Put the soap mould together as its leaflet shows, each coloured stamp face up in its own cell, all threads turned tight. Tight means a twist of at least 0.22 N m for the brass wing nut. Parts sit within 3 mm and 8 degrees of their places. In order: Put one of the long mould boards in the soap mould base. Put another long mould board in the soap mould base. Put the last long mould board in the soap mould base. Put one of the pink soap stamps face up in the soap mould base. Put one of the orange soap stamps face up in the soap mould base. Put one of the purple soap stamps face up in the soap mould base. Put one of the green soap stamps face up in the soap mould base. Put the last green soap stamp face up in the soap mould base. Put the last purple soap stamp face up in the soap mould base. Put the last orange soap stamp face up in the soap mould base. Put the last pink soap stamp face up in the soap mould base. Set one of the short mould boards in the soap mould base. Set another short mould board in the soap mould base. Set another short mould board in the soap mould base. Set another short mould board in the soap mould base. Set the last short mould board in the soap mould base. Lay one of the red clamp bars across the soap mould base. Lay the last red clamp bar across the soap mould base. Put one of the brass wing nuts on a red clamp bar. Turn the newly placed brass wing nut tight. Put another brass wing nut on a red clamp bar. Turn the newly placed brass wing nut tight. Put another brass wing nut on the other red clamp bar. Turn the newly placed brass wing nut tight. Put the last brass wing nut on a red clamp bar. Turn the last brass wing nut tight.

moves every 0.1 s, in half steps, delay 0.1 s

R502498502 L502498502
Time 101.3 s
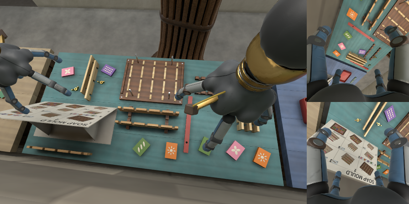C570 R387622315500600500593500464195t500390679i609500679m500609679r391500679e367563418 L535604281500600500407500536195t500610679i610500679m500390679r390500679e633548314

R502494502 L502496502
R502486502e502490492 L502486502e494490496
R502472502e502476492 L502472502e494476496
R502460504e502466492 L502460502e494466496
R502452504e502460492 L502452504e494462496
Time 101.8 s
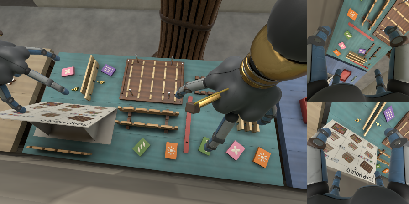C570 R387617315500600500593500464195t500390679i609500679m500609679r391500679e367560417 L535599281500600500407500536195t500610679i610500679m500390679r390500679e633545314

R502446502e504456492 L500446504e492456496
R500452502e504460490 L500452502e492458496
R500458502e502464492 L502460502e494464496
R502460502e502464492 L502460502e496464496
R502458502e502462492 L502458502e494462496
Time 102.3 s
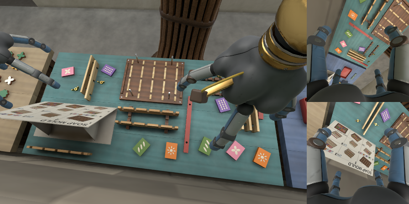C570 R387604315500600500593500463195t500390679i609500679m500609679r391500679e367548417 L535586282500600500407500536195t500610679i610500679m500390679r390500679e633533314

R502458502e502462492 L502460502e494462496
R502456502e502460492 L502458502e494462496
R502456502e504460492 L502456502e494462496
R502460502e502464492 L502460502e494466496
R502462502e502466492 L502462504e494466496
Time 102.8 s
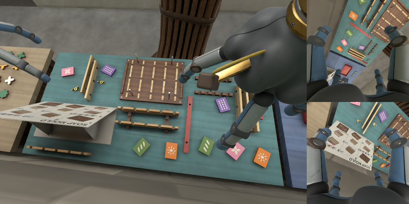C570 R387593315500600500593500464195t500390679i609500679m500609679r391500679e367536418 L535575281500600500407500536195t500610679i610500679m500390679r390500679e633521314

R502460502e502464492 L500460504e494464496
R502464502e502466492 L500464502e494466496
R502474502e502472492 L502474502e496472494
R500486502 L502488502e494486494
hold
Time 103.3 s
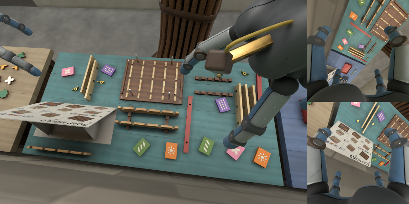C570 R387584315500600500593500464195t500390679i609500679m500609679r391500679e367526417 L535566282500600500407500537195t500610679i610500679m500390679r390500679e633511314

R502500502
L502496502
hold
R502496504
B501494505
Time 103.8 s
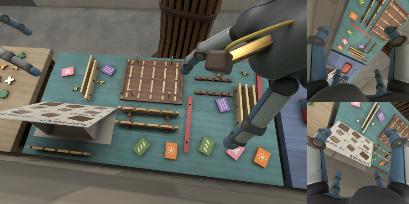C570 R387584315500600500593500464195t500390679i609500679m500609679r391500679e367526417 L535566281500600500407500536195t500610679i610500679m500390679r390500679e634511314

B503483514
B506470526
B509460535
B511452540
B512448543
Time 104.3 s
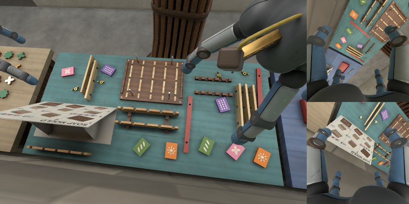C570 R385584305500600500596500472195t500390679i609500679m500609679r391500679e358526407 L536566284500600500404500528195t500610679i610500679m500390679r390500679e631511323

B512449544
B510454540
B508462533
B506473524
B503487513
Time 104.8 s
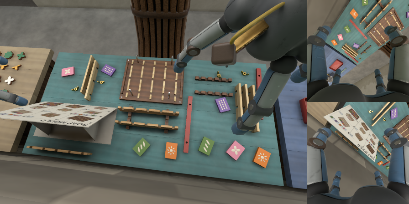C570 R382585287500600500599500486195t500390679i609500679m500609679r391500679e340526383 L534566289500600500401500514195t500610679i610500679m500390679r390500679e623511343

hold
hold
hold
hold
hold
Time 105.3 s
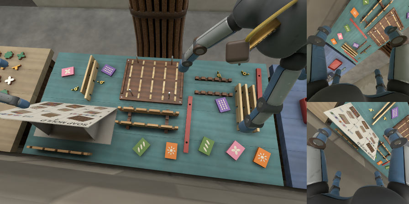C570 R384584285500600500599500488195t500390679i609500679m500609679r391500679e338526379 L536566290500600500401500512195t500610679i610500679m500390679r390500679e622511346

hold
hold
hold
hold
R518498506t500503500i497500500m500497500r503500500 L514498492t500497500i497500500m500503500r504500500
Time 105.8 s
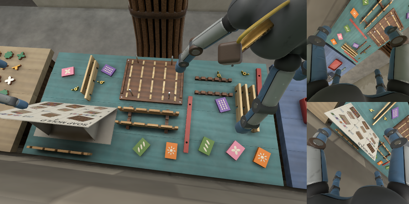C570 R383584285500600500599500488195t500390679i609500679m500609679r391500679e338526380 L535566289500600500401500512195t500610679i610500679m500390679r390500679e622511345

R534498509500502500500t500509500i491500500m500491500r509500500 L526498478t500491500i491500500m500509500r509500500
R558498513500506500500t500512500i488500500m500488500r512500500 L543500459t500488500i488500500m500512500r512500500
R582498517500508500500t500510500i489500500m500489500r511500500e522498470 L559500443500498500500t500490500i489500500m500511500r511500500
R604498520500510500500t500507500i489500500m500489500r511500500e529492462 L577500427t500493500i489500500m500511500r511500500
R618498524500512500500t500505500i489500500m500489500r511500500e535492455 L587502419498496500500t500495500i489500500m500511500r511500500
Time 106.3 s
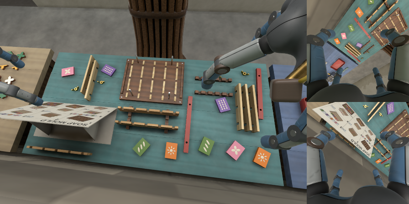C570 R398584288500600500598500483173t500403679i596500679m500596679r404500679e340526376 L546566278500600501401500512173t500597679i596500679m500404679r404500679e623513346

R626498528500514500500t500505500i489500500m500489500r511500500e543490449 L581518423t500495500i489500500m500511500r511500500
R628498528500516498500t500506500i489500500m500489500r511500500e549492445 L571540433498498498500t500494500i489500500m500511500r511500500
R626498528500518498500t500508500i489500500m500489500r511500500e553496443 L557572443498496498500t500492500i489500500m500511500r511500500
R624500528500518498500t500508500i489500500m500489500r511500500e561492441 L545598453t500492500i489500500m500511500r511500500
R626502528500518498500t500509500i489500500m500489500r511500500e567494441 L535616465496496498500t500491500i489500500m500511500r512500500e500564484
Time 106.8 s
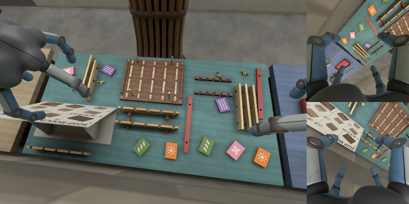C570 R433584295499600500594501467146t500413679i579500679m500579679r421500679e352522364 L566579258499600502400499508146t500587679i580500679m500421679r421500679e624520344

R624506526500520498500t500509500i489500500m500489500r511500500e571500441 L526624474496494498500t500491500i488500500m500512500r512500500e500566488
R614526526500520498500t500509500i488500500m500488500r512500500e569512443 L518626482t500491500i488500500m500512500r512500500e494568488
R600554525500520498500t500509500i488500500m500488500r512500500e563526449 L514628486498496500500t500491500i488500500m500512500r512500500e494572490
R580584519500520498500t500509500i488500500m500488500r512500500e555542455 L510630490498496500500t500491500i490500500m500510500r505500500e494574490
R564604515500520498500t500511500i487500500m500487500r512500500e545556463 L506630492496496500500t500489500i495500500m500505500r505500500e490574492
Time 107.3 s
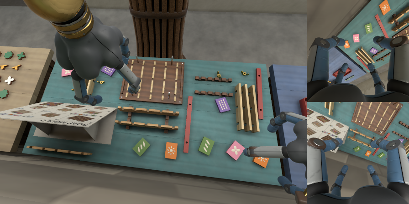C570 R465594301499600500586501449115t500427679i562500679m500562679r438500679e370522349 L573614251500600501400500504115t500573679i562500679m500438679r438500679e624538342

R548616513500520498500t500512500i487500500m500487500r513500500e536568471 L504630494496496500500t500488500i496500500m500504500r504500500e486574492
R536620511500520498500t500512500i487500500m500487500r513500500e530572478 L502628496498496500500t500498500r502500500e482574494
R526624508498518498500t500513500i487500500m500487500r513500500e524574484 L500628498498496500500t500493498i486500497m500514497r514500497e476576492
R518626506498518498500t500513500i487500500m500487500r513500500e522576488 L500628498t500497500i499500500m500501500r501500500e472574492
R514628506498518498500t500513499i487500499m500487499r513500499e520578494 L498620500496498498500t500494499i494500499m500506499r507500499e470568492
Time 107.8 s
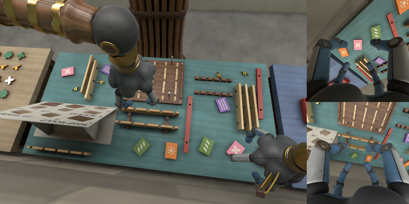C570 R477627304499600501575501434078t500446679i543500679m500543679r456500679e381539341 L575651249499600501400499500093t500561678i552500678m500448678r447500678e621558341

R510626506498516498500t500513499i486500499m500486499r513500499e520580496 L498608500496496498500t500498501i506500501m500494501r495500501e468562492
R504622504498514498500t500513500i488500500m500488500r512500500e518576500 L496588502e470552492
R500614502498512498500t500511500i495500500m500495500r505500500e516572504 L496570504e474544494
R498588502498508500500t500511500i496500500m500496500r505500500e514558504 L496562504498500500500e472538494
R498564504498506500500t500503499i494500498m500494498r506500498e512542504 L496558502498498500500e470538492
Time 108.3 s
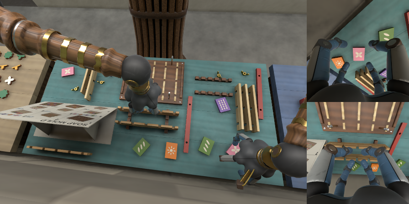C570 R480661305499600501565501424042t500466679i528500679m500528679r472500679e386559340 L575677248500600501400500498094t500557679i556500679m500444679r444500679e615573340

R498556502498506498500t500510495i481500491m500481491r519500491e510536504 L498534502e478524494
R496552502t500503500i499500500m500499500r501500500 L500508502
R496528502i504500502r496500502
R498508502t500499503
Rt500502499i497500499m500497499r503500499 L498498504
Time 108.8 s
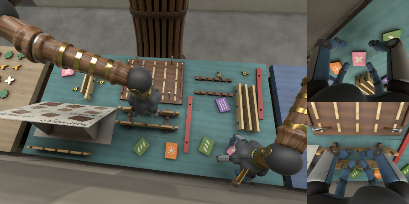C570 R480673304500600500562500422031t500472678i523500678m500523678r477500678e388568341 L575684248500600500400500498094t500557679i557500679m500443679r443500679e612577340

Rt500512494i483500491m500483491r518500491 L498498504
Rt500501501i502500501m500502501r498500501
Rt500498502r493500503
hold
hold
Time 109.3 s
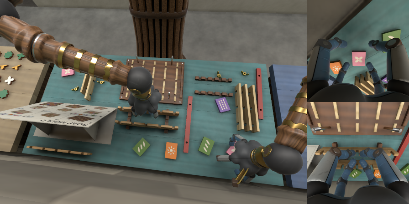C570 R480673304500600500562500422028t500475678i523500678m500523678r477500678e388568341 L575684248500600500400500498094t500557679i557500679m500443679r443500679e612577340

R496496504 L496496504
Ri501500500m500501500 L496494504
hold
R498498504
hold
hold
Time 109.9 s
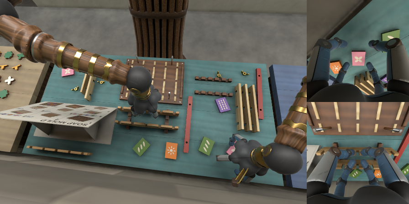C570 R480673305500600500562500422032t500474679i526500679m500526679r475500679e388568341 L575683249500600500400500498094t500557679i557500679m500443679r443500679e613577340

R498508502500502500500
R498520500
R498530500
R496534500
R496528502
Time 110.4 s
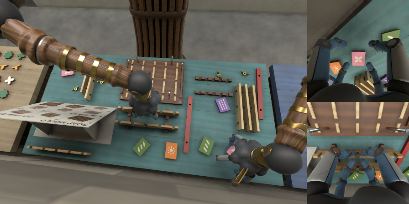C570 R480678304500600500561500421032t500474679i526500679m500526679r475500679e389571341 L575683249500600500400500498094t500557679i557500679m500443679r443500679e613577340

R498518502e510508498
R500508502
hold
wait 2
Rt500504500i495500500m500495500r505500500
hold
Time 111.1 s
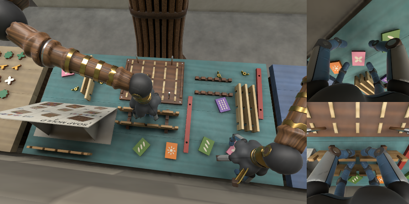C570 R480682304500600500561500421032t500474679i526500679m500526679r475500679e390573342 L575683249500600500400500498094t500557679i557500679m500443679r443500679e613577340

Rt500504500i495500500m500495500r505500500
Rt500504500i494500500m500494500r505500500
Rt500504500i494500500m500494500r505500500
Rt500504501i494500500m500494500r505500500
Rt500501499i496500498m500497498r503500498
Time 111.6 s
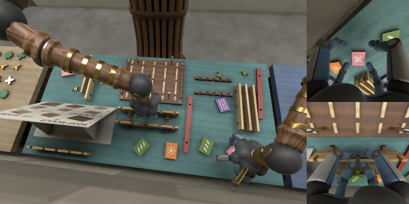C570 R480682304500600500561500421019t500480679i519500680m500519680r481500679e390573342 L575683249500600500400500498094t500557679i557500679m500443679r443500679e613577340

Rt500505497i491501495m501492495r508499495
Rt500508494i486501491m501486491r513499492
Rt500510494i485502491m502485491r514499492
Rm502487493r513498493
Rt500508496i488503493m503488493
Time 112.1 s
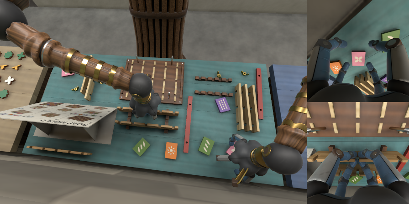C570 R480682304500600500561500421013t500483677i516498678m498516678r484502678e390573342 L575683248500600500400500498094t500557679i557500679m500443679r443500679e613577340

R498492502i488504493r512496493
R498480502m504488493
R498464504
R498446506i488505494m504488494r511495494
R500426514e492458492
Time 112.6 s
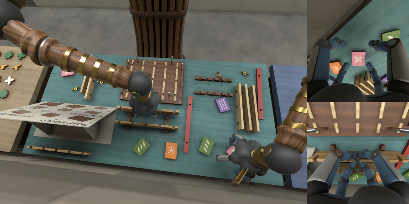C570 R480678305500600500561500421013t500483678i515498678m498515678r485502677e389571342 L575683248500600500400500498094t500557679i557500679m500443679r443500679e613577340

R502414528
R505412552m505488493r511494494
R507420578e484464500
R510438602i488506493r511493494e490472500
R514460618e496486500
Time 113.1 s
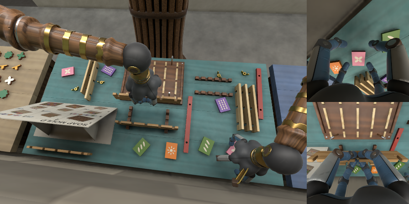C570 R481656316500600499561499421013t500483678i516498678m498515678r484502677e383559341 L575684249500600500400500498094t500557679i557500679m500443679r443500679e613577340

R516482626e502504500
R514496628e510516498
R514508628i488507493m506489493r511492493e520526496
R514522626e526538496
R512540616e530554500
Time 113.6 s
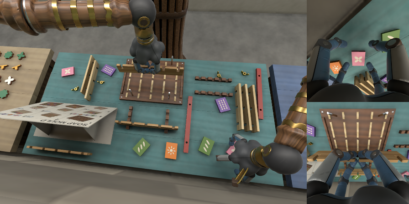C570 R485651349500600499561499421013t500482678i515498678m498515678r484501678e384560341 L575684249500600500400500498094t500557679i557500679m500443679r443500679e613577340

R509562596e530562504
R507572568i488508493m507489494r511491494e524558506
R503572540e514550510
R500560520e506536510
R498542508
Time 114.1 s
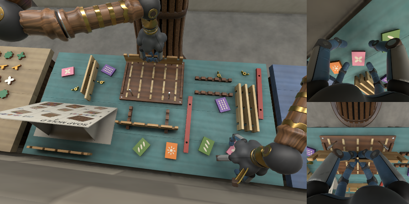C570 R488668371500600500561500421013t500482678i515498678m498515677r484501677e392575342 L575683249500600500400500498094t500557679i557500679m500443679r443500679e612577340

R498522504
R498508502
hold
R498498502t499509495i488509493m508489494
hold
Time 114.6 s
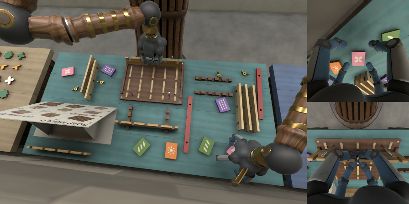C570 R488675372500600500561500421013t500483678i515499678m498515678r484501677e392579343 L575683249500600500400500498094t500557679i557500679m500443679r443500679e612577340

hold
R500500502502498506500
R504502502506498510500
R504506500504498508500t499509495m509489494
R500510502
R500508502
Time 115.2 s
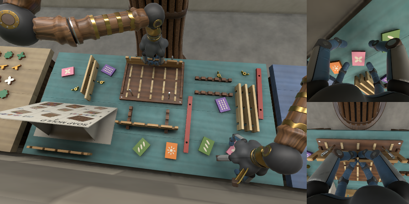C570 R489676372495600503562505422013t500483678i515499678m498516678r484501677e396579342 L575683248500600500400500498094t500557679i557500679m500443679r443500679e612577340

R502506502
R502508504500500496500
R498508504
R496506502498500496500
R496506502498500496500
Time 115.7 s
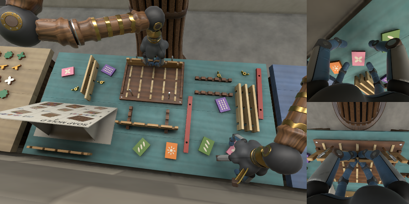C570 R489678372496600503562505422013t500483678i516499678m498516678r484501677e396581342 L575683249500600500400500498094t500557679i557500679m500443679r443500679e612577340

R496502502500500496500
hold
hold
hold
Rt499505497i494504496m504494497r506496497
Rt500501500i499500500m500499500r501500500
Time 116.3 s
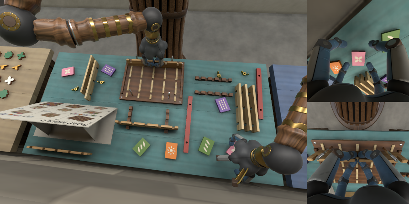C570 R489679372498600502563503422013t500483678i516499678m499516678r484501677e394581343 L575683249500600500400500498094t500557679i557500679m500443679r443500679e612577340

Rt500499500i501500500m500501500r499500500
Rt500498500i502500500m501502500r498499500
Rt500498499i502501499m501502499r498499499
Rt500497500i503501500m501503500r497499500
R498486502t500494500i508502500m502508500r493499500
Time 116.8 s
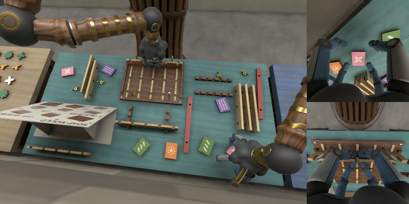C570 R489679372498600502563503422019t500480678i518498678m498518678r482502678e394581343 L575683249500600500400500498094t500557679i557500679m500443679r443500679e612577340

R498470502t500494501r493499501e500476490
R498458498t500497501m501505501r495499501e498468488
R498454488i503500501e492470492
R493458462i501500501
R489468434
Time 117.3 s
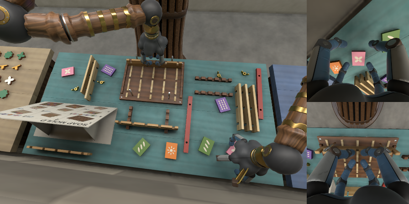C570 R489670370499600502563503422031t500474679i526500678m500525679r475500679e393576342 L575683249500600500400500498094t500557679i557500679m500443679r443500679e612577340

R487478406500500500500
R484486390498500500500e476462498
R482492382e480464498
R482496380e486476500
R482498380498502498500e492484500
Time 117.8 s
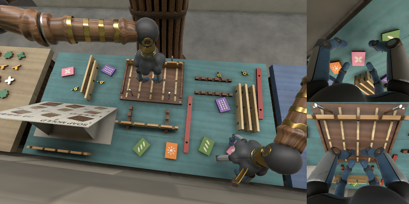C570 R485665340498600502563503422031t500475679i526500679m500525679r475500679e386566341 L575683248500600500400500498094t500557679i557500679m500443679r443500679e612577340

R482498380e496486498
R482498380e508490494
R482502382e516496492
R484506386496500498500e520500492
R484510392e526508492
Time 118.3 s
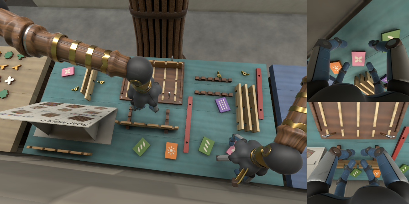C570 R480666306499600502562502422031t500475679i526500679m500525679r475500679e387562340 L575683249500600500400500498094t500557679i557500679m500443679r443500679e613577340

R485518410e530516492
R489526434e532520492
R493526462496502500500
R496522484
hold
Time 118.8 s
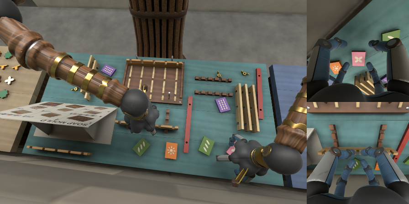C570 R477672286500600501561501421031t500475679i526500679m500525679r475500679e394565338 L575684248500600500400500498094t500557679i557500679m500443679r443500679e613577340

R498502504
hold
hold
R500510502
R500520502
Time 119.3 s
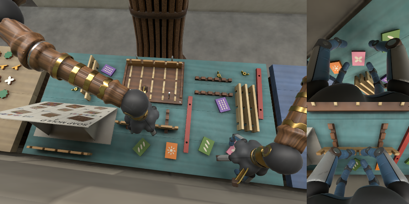C570 R477673286500600500561500421031t500475679i526500679m500525679r475500679e394566338 L575683249500600500400500498094t500557679i557500679m500443679r443500679e613577340

R500530502
R498534502
R498528504
R498516502e510508500
R498506502
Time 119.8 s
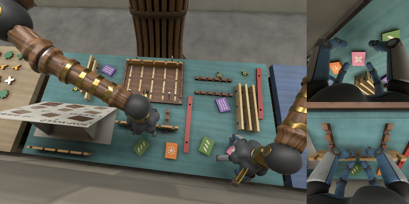C570 R478681286500600500561500421031t500475679i526500679m500525679r475500679e396571339 L575683248500600500400500498094t500557679i557500679m500443679r443500679e613577340

hold
R500500504
hold
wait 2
Rt500505500i495500500m500495500r505500500
hold
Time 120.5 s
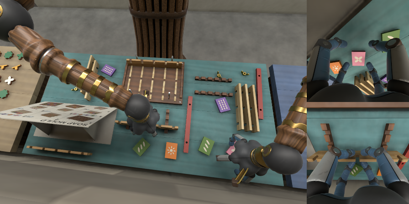C570 R478682286500600500561500421031t500475679i526500679m500525679r475500679e396571339 L575683249500600500400500498094t500557679i557500679m500443679r443500679e613577340

Rt500505500i495500500m500495500
Rt500505500i494500500m500494500r505500500
Rt500505500i494500500m500495500r505500500
Rt500501500i494500500m500494500r505500500
R498498502t500502499i497500499m501497499r502499499
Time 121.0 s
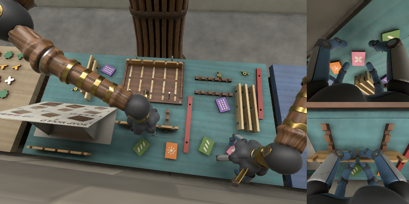C570 R478682286500600500561500421018t500481680i519500680m499519680r481501679e396571339 L575683249500600500400500498094t500557679i557500679m500443679r443500679e613577340

Rt500506496i493501495m501492495r507499495
Rt500510495i488501492m501487492r512499493
Rt500511494i485501491m501485491r515499492
Ri487502493m502486492
R498496502500498498500i489503494m503486492r513497493
